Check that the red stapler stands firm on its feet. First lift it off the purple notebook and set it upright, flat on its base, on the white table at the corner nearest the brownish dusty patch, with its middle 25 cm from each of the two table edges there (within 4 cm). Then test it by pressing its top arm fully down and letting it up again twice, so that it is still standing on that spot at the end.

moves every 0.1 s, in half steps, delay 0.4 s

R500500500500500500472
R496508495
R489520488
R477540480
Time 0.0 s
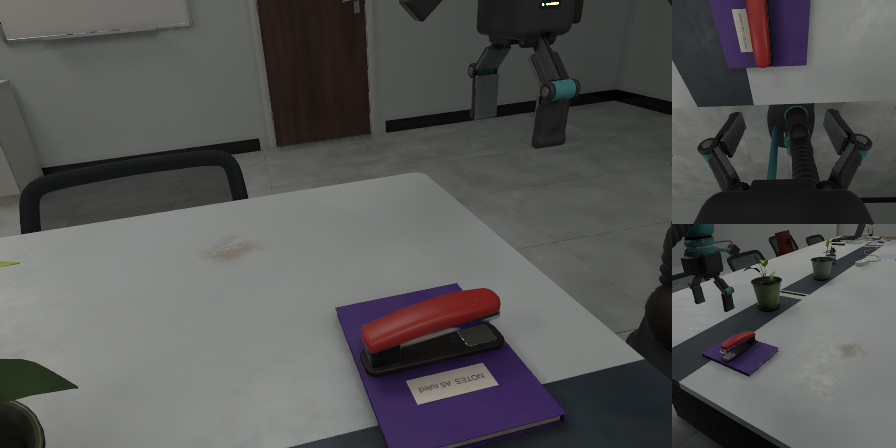C527 R540528358500600500478500597096e616518391

R466560468
R458574461
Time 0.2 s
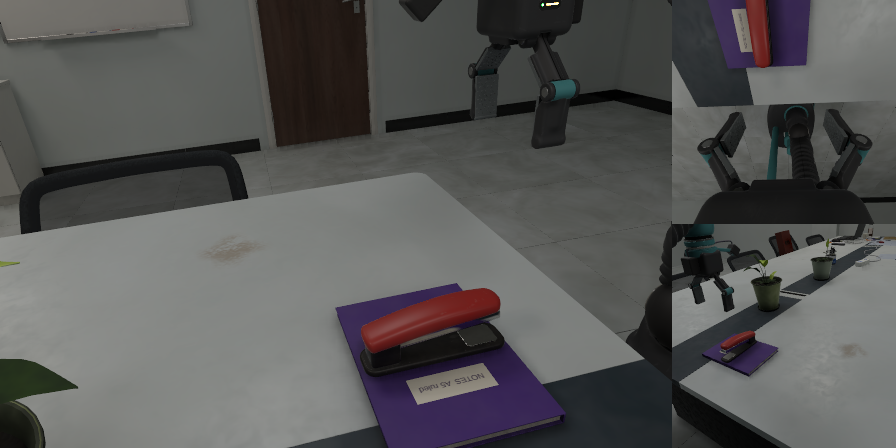C527 R540528358500600500478500597096e616518391

R456580458
R458576461
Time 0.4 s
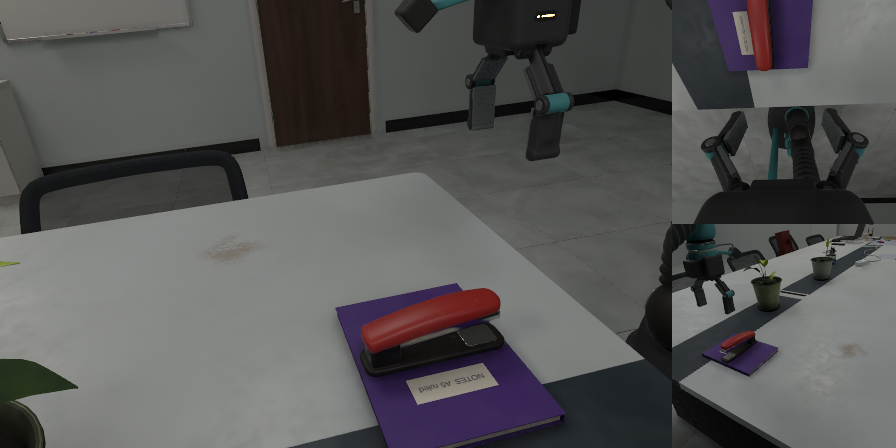C527 R538531356500600500478500598086e616518391

R465566467
R473548475
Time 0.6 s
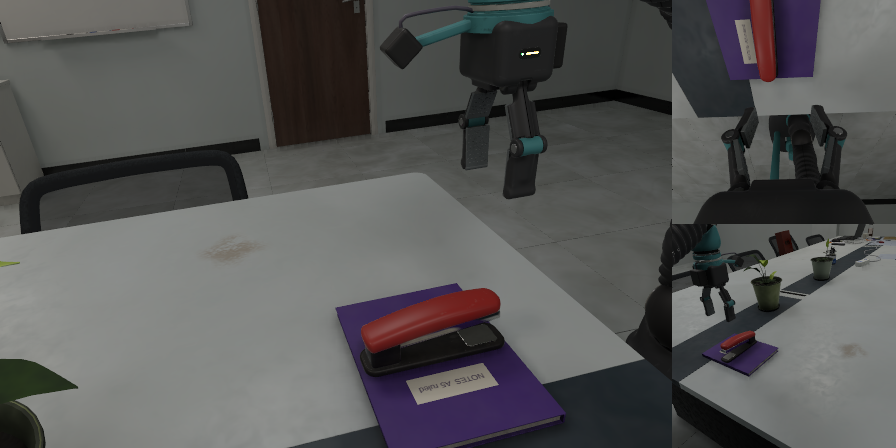C527 R534539352500600500478500597068e615519390

R482532483
R491516492
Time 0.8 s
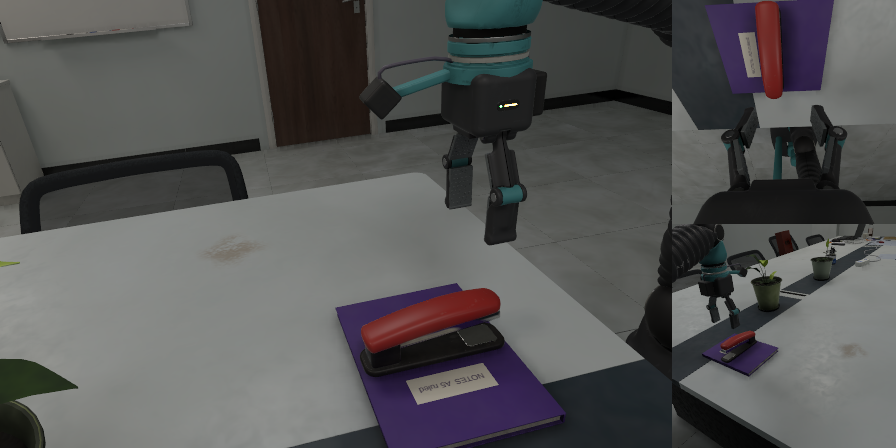C527 R529547348500600500478500597068e612519388

hold
R499500498
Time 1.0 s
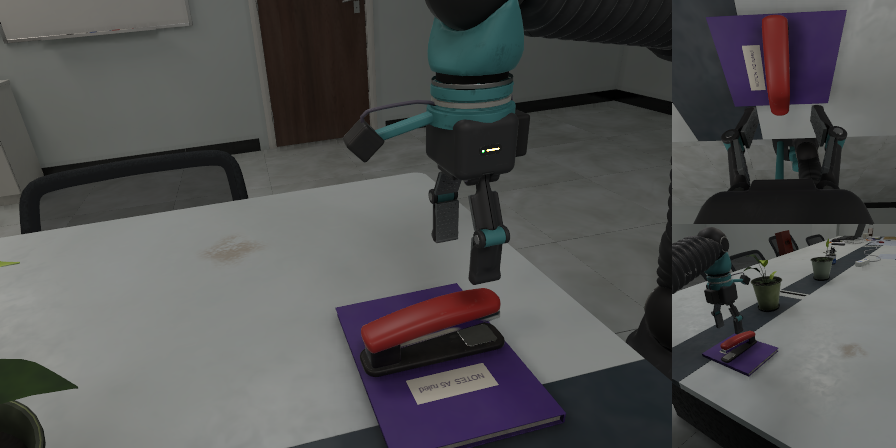C527 R526554344500600500478500597068e609520386

hold
hold
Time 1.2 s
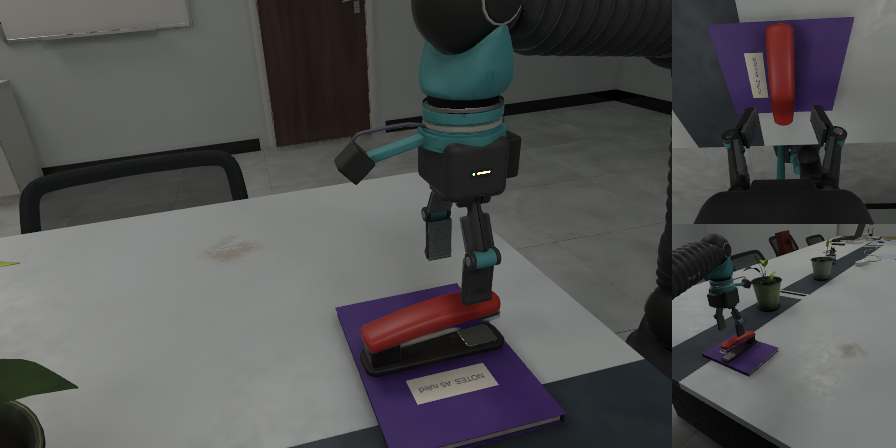C527 R524557343500600500478500597068e608521385

R497506500
R492514499
R482528496
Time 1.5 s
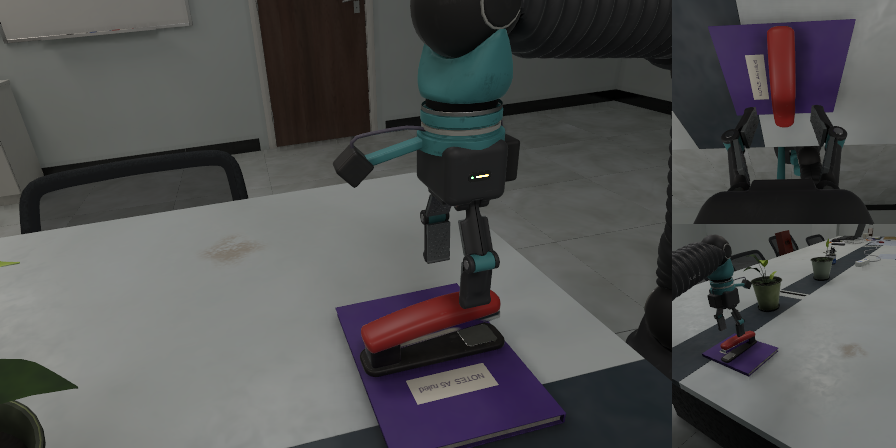C527 R524557343500600500478500597068e608521385

R475544494
R478550494
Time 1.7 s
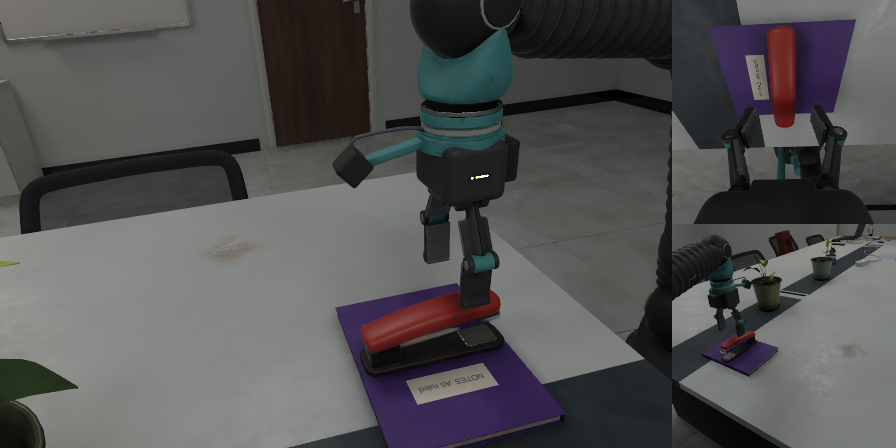C527 R524557343500600500478500597068e608521385

R485542496500500500478
R492532499
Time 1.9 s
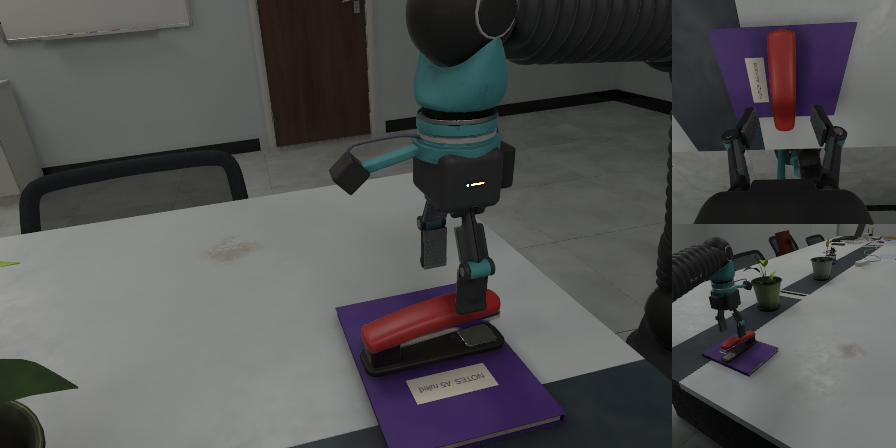C527 R522559342500600500478500597068e607521385

R497522500
R500510500
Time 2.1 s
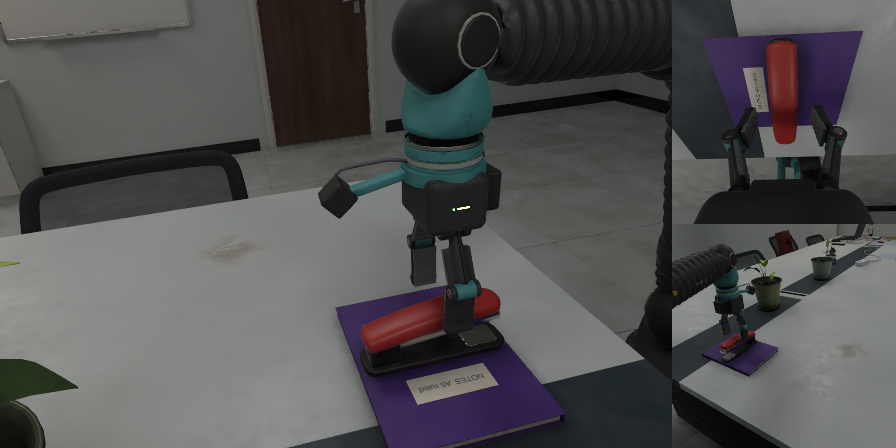C527 R520565341500600500478500597068e605521384

hold
R500500500
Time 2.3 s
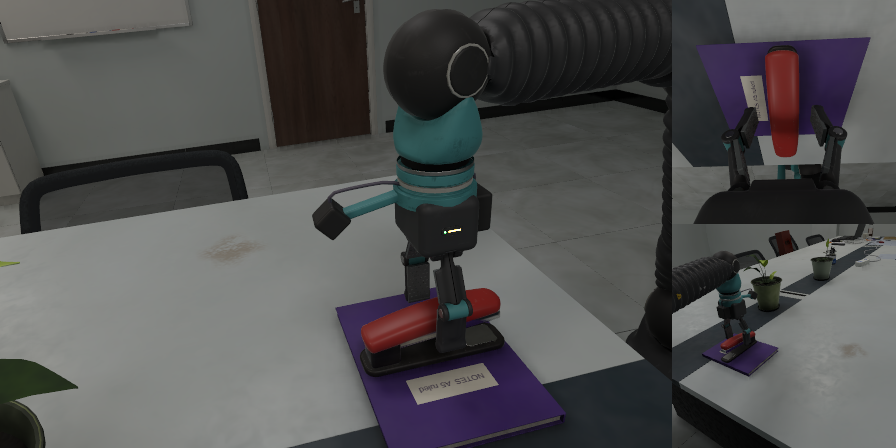C527 R518569341500600500478500597068e604522384

R500500500500500500460
R500500500500500500460
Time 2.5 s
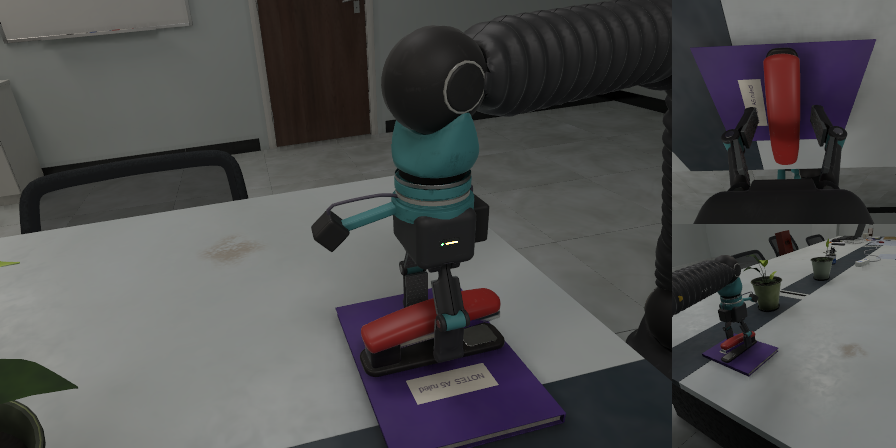C527 R518571341500600500478500597065e604522384

R500500500500500500462
hold
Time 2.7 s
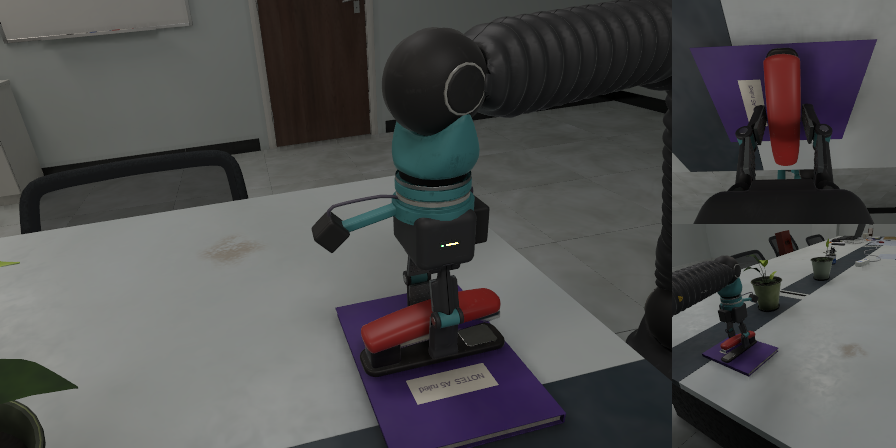C527 R518571341500600500478500597046e604522384

hold
hold
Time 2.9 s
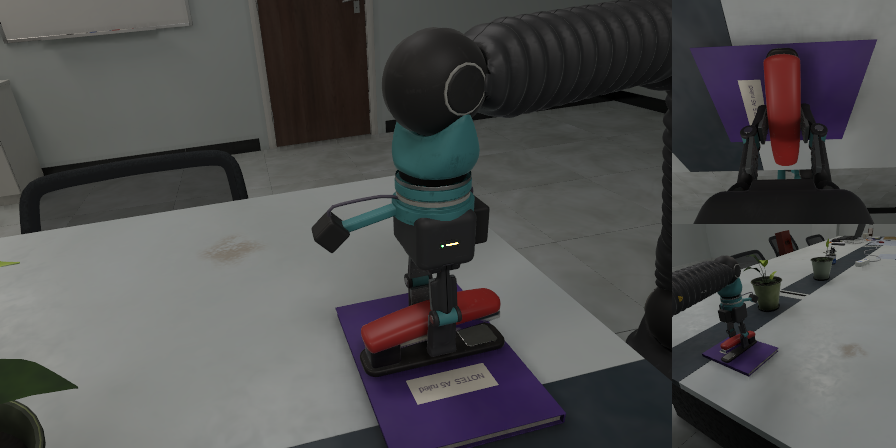C527 R518571341500600500478500597034e604522384

hold
hold
hold
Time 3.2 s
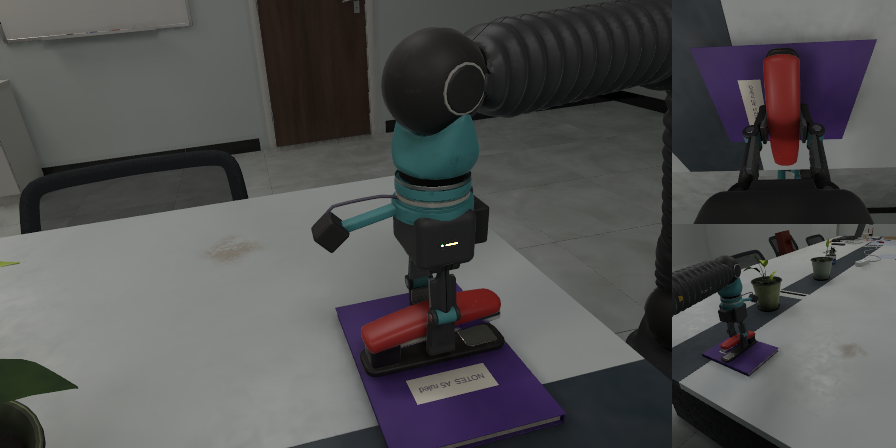C527 R518571341500600500478500597034e604522384

R500482503
R496464511
R483452538
R471454567
R462470589
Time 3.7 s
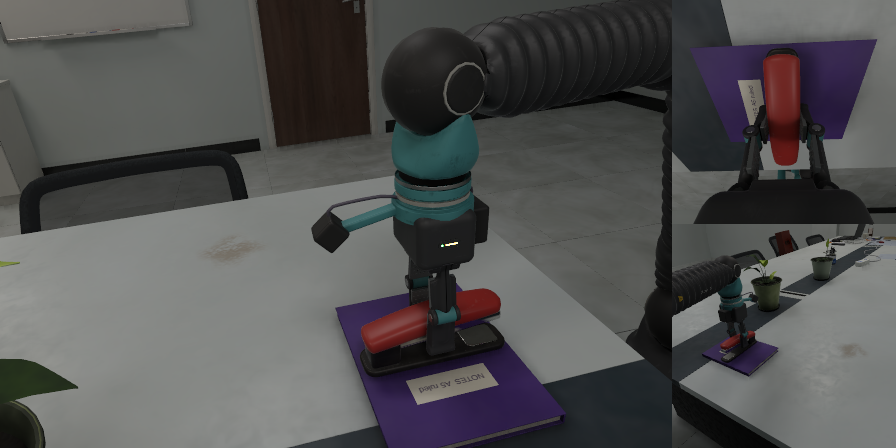C527 R518571341501600500478500597034e604522384

R457490598
R455502602
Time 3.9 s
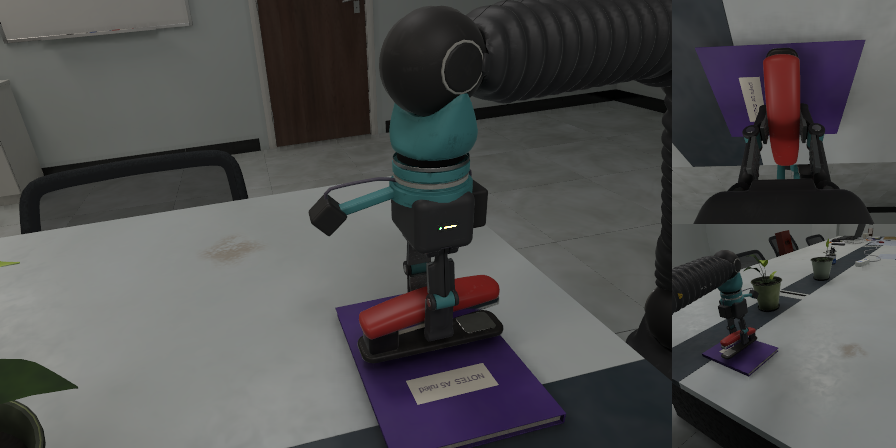C527 R517566343500600500478500597034e604522384

R455504602
R456506601
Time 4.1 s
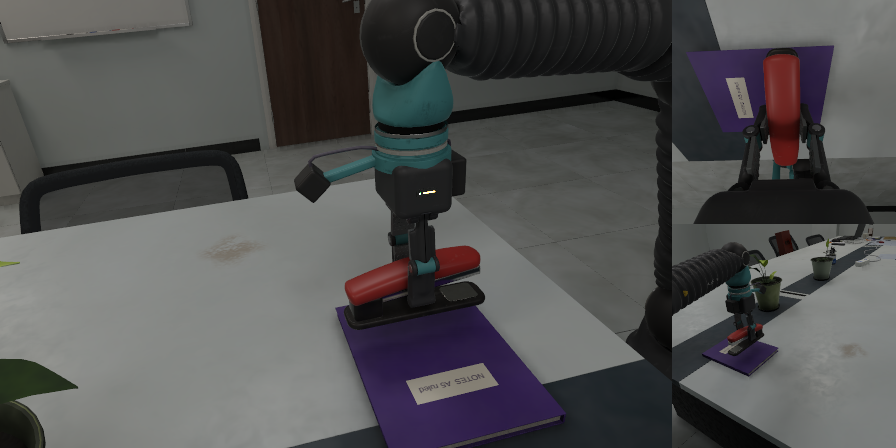C527 R514561351500600500478500597034e602522385

R456506601
R455504602
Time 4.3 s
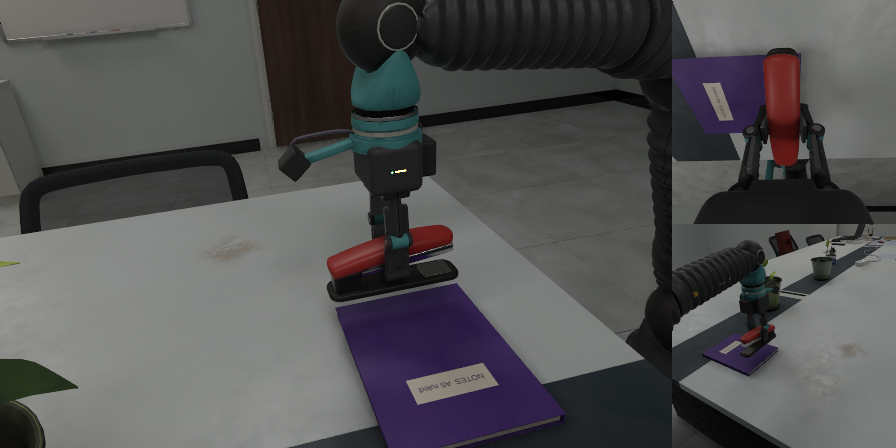C527 R509561362501600499478501597034e600522388

R455508599
R461516587
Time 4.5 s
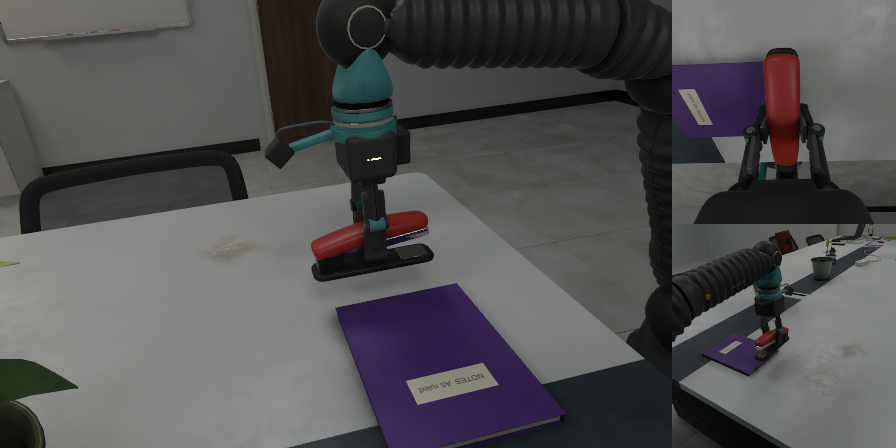C527 R504562373501600499478501597034e597523390

R468524574
R477526550
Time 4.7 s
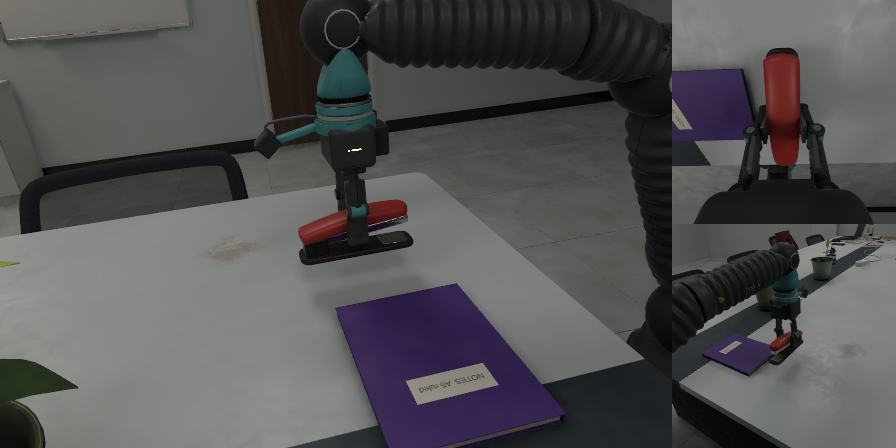C527 R499562384501600500478501597034e594524393

R488520527
R496512508
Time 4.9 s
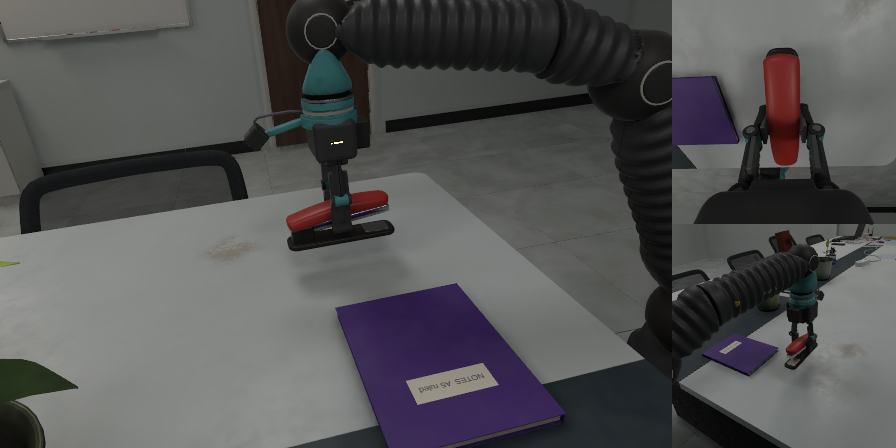C527 R495564394501600499478501597034e590526396

hold
hold
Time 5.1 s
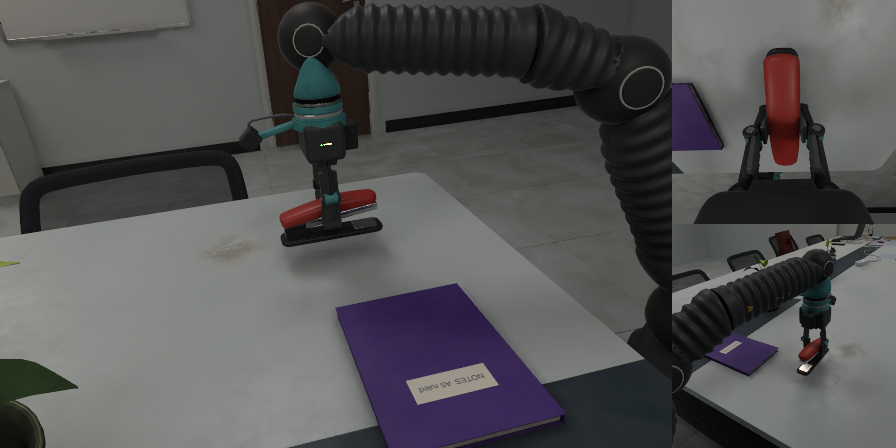C527 R492567402501600500478500597034e586527398

R500498500
R500500500
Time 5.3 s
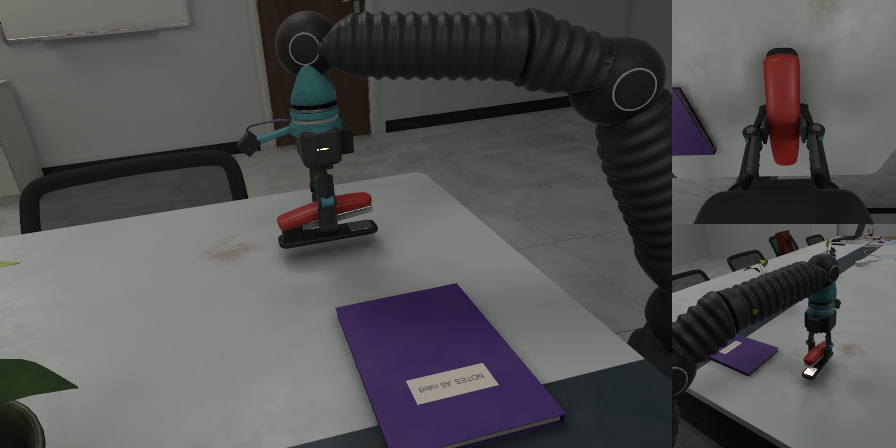C527 R491569404500600500478500597034e585528399

R500508500
R500516500
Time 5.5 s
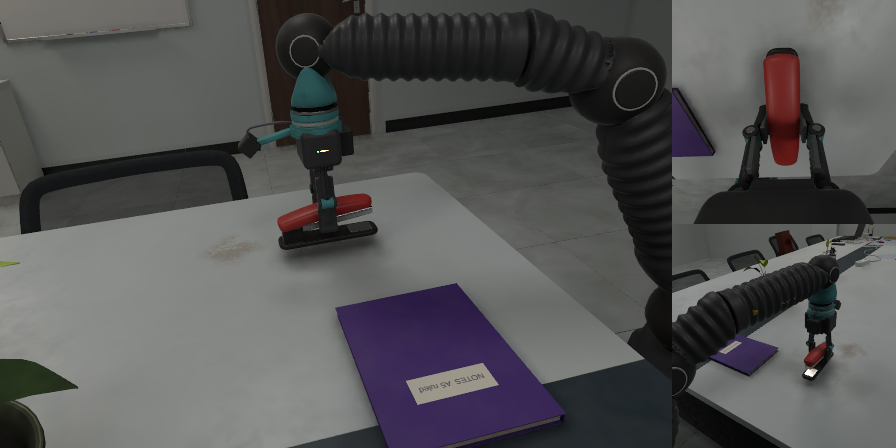C527 R491569404500600500478500597034e585528399

R500518500
R500516500
R500514500
